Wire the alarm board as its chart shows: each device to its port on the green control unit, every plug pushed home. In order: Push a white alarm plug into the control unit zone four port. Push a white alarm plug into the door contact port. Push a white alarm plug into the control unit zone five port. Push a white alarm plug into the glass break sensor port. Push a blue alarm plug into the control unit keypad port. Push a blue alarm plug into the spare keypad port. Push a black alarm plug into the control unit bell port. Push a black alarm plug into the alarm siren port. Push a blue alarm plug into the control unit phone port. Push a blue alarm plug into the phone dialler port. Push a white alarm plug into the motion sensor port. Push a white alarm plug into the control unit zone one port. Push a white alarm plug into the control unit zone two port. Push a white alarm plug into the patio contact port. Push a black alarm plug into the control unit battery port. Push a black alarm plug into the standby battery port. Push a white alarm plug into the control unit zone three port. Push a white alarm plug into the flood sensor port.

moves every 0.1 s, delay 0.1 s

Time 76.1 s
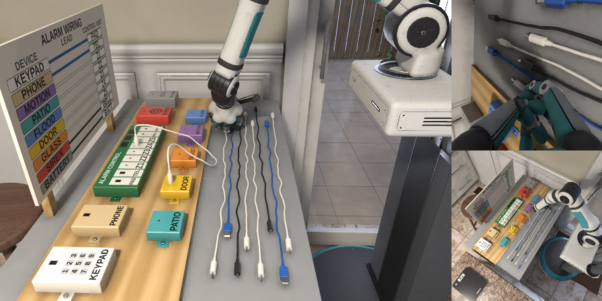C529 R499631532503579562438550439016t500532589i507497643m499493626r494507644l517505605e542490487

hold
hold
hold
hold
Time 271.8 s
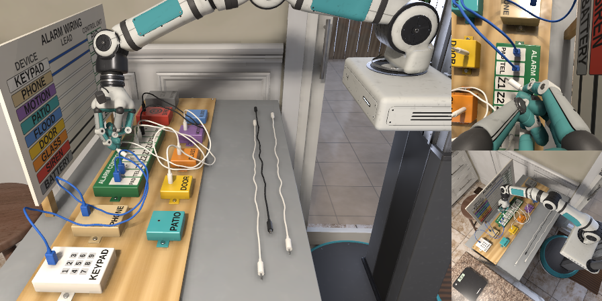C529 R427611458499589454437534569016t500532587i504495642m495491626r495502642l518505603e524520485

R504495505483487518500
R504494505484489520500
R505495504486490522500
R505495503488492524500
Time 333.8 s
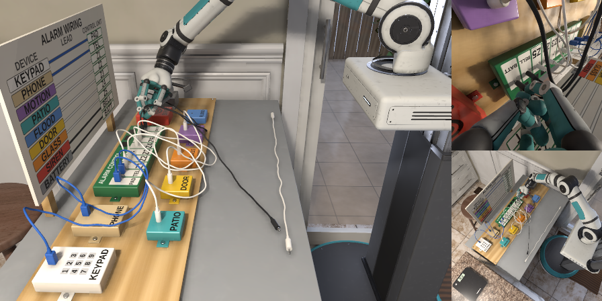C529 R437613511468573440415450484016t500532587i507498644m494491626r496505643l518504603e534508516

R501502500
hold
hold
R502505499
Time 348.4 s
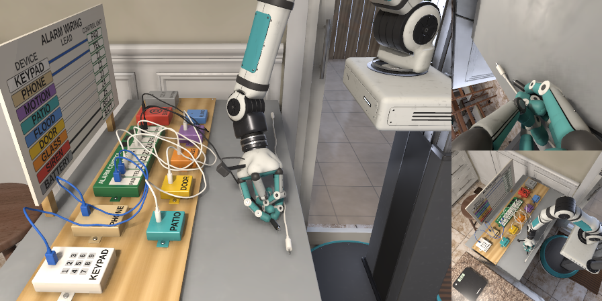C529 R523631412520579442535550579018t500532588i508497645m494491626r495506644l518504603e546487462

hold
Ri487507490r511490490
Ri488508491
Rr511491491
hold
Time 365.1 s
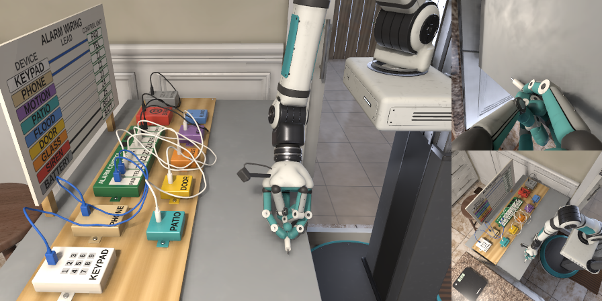C529 R530631398496579439563550560017t500532587i506495643m494491626r494503643l518504603e555483451

hold
hold
hold
R501486505499500502500
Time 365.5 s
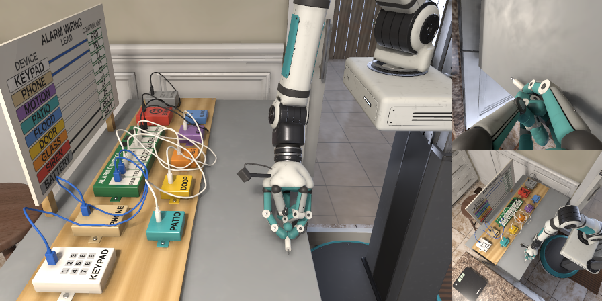C529 R530631398496579439563550560017t500532588i506496643m494491626r494503643l518504603e555483450

R500471511498500504500
R493457517497495512500
R485449521497490520500
R478447523498487525500
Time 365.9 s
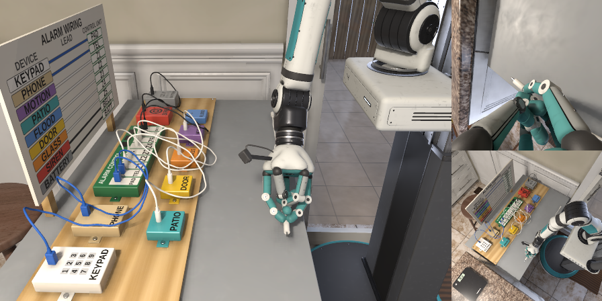C529 R529620402491576436556557560017t500532588i507496643m494491626r494503643l518504603e561475457

R475449523499485528500
R474452523501484529500
R474455523503484530500
R470462526505484531500
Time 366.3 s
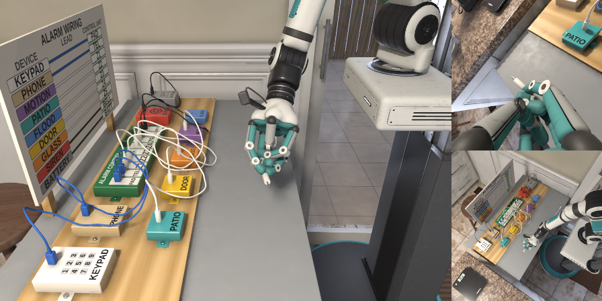C529 R517597411475568431515573567016t500532587i506496643m494491626r495503642l518504603e575463472

R464470530508485531500
R459480533510485530500i487506490
R456490535512485529500i486506490
R455497537514485528500i486506489
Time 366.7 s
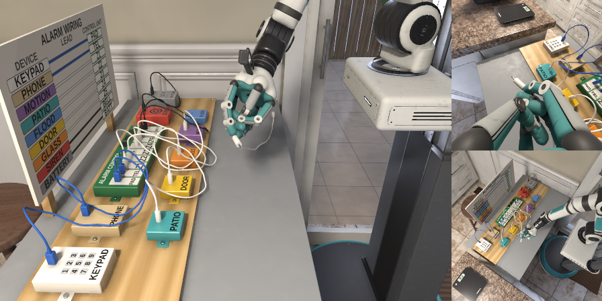C529 R501584424461561431465560572016t500532588i506497643m494491626r495502642l518504603e580460479

R456499537515485528500
R456499536516485528500
R457499536517484527500
R458499536517485526500
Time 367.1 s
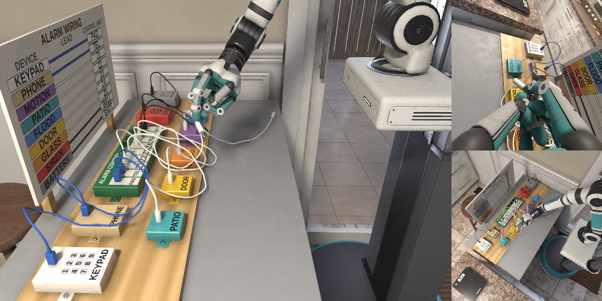C529 R481583440452558434430521569016t500532587i506496643m494491626r495502642l518504603e570464484

R458499536517485526500
R457499536518485527500
R455501537518486526500
R455508537518486524500
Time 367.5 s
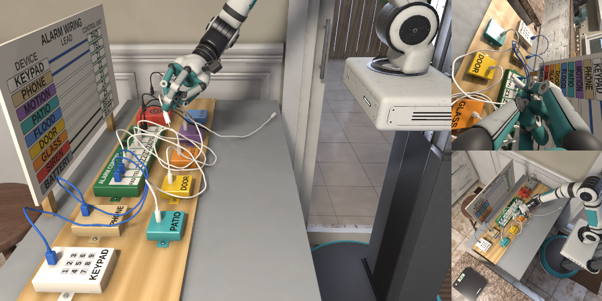C529 R461583455445554436417474549016t500532588i506496643m494491626r495502642l518504603e560471490

R458518536518486522500
R466534529517487519500
R475546521514488514500
R484544514508492507500
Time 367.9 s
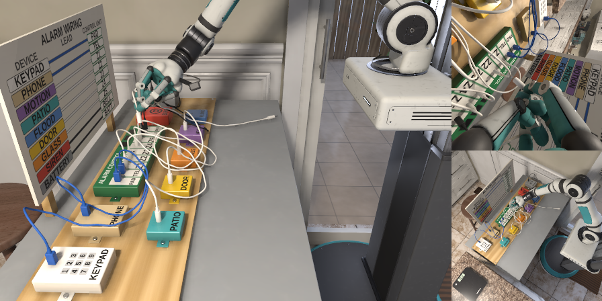C529 R442592470442552438424437519016t500532587i506496643m494491626r494502642l518504603e546483497

R491534509504497503500
R496519505
R499508502
R500502501
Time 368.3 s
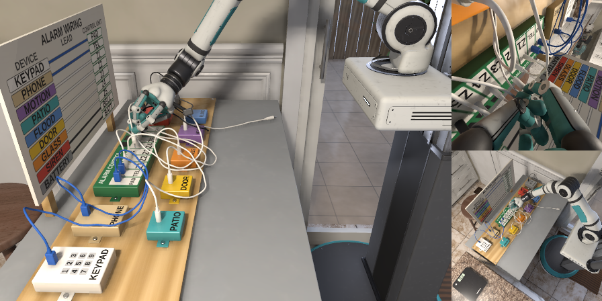C529 R437607475443553437428431507016t500532588i506496643m494491626r494502642l518504603e537496501

hold
hold
hold
R500500500503500500500
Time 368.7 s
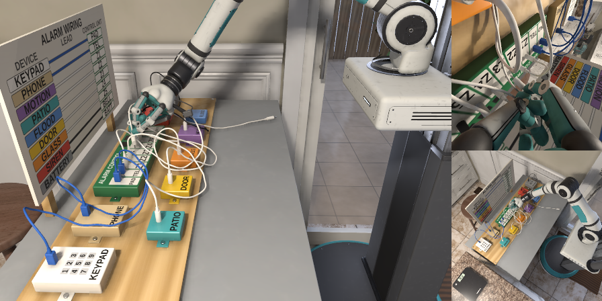C529 R436608475443553438428431508016t500532587i506496643m494491626r494502642l518504603e536496501

R500501499507501501500
R499501498509501501500
R499501499509500501500
R500501500506500501500
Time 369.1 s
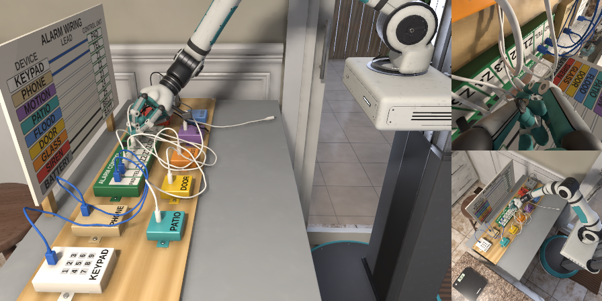C529 R436609474441560445429430500016t500532588i506496643m494491626r494502642l518504603e537494498

R501500500503500501500
hold
hold
R500500501
R499500501
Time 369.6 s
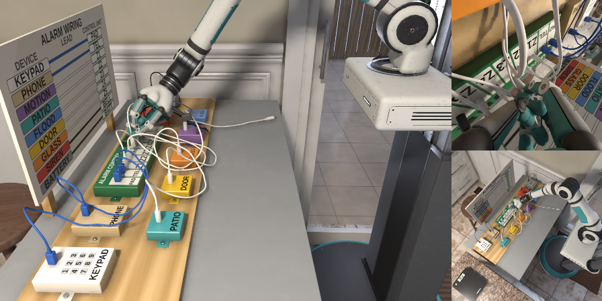C529 R436610474441561447429429498016t500532587i506496643m494491626r494502642l518504603e538493497

R499501501
R500501501
R500502500
R500502500
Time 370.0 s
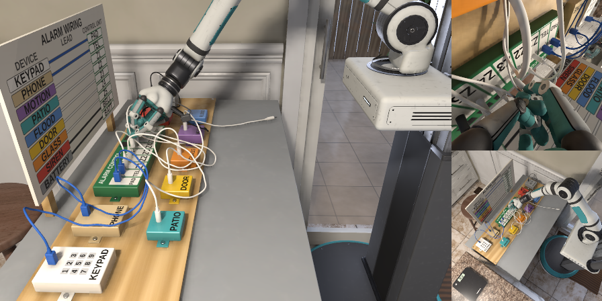C529 R435610474441561447429429498016t500532588i506496643m494491626r494502642l518504603e537494497

R502503501
R503503501501500501500
R502503500505500498500
R502503500508501494500
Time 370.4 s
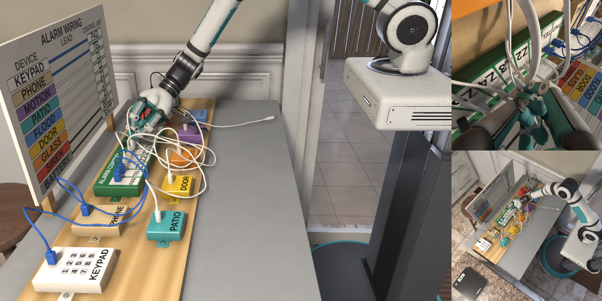C529 R435612474441561448429429497016t500532588i506497643m494491626r495502642l518504603e537494497

R502503500509502492500
R501503500509502492500
R500501499506501494500
R501501500
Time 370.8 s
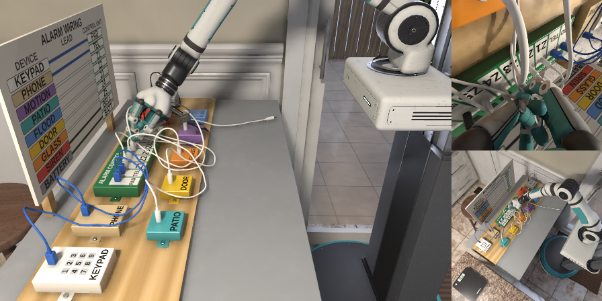C529 R436613474446572456423437491016t500532587i507498643m494491626r495504643l518504603e538492494

hold
hold
hold
hold
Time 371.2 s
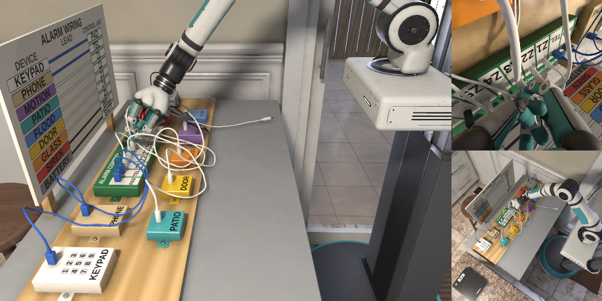C529 R435613474447574458422439490016t500532588i506498643m494491626r495504643l518504603e538492493

R502504501
R503506502
R503509502
R503511501
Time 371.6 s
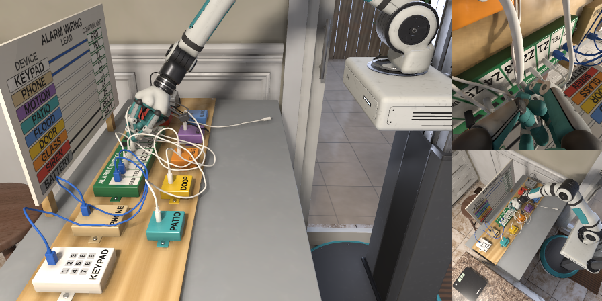C529 R436613475447574458422439490017t500532587i507499643m494491626r496505643l518504603e538492493

R503511501i485502490r509488490
R502512501
R502512501i485500490r510488490
R502513500
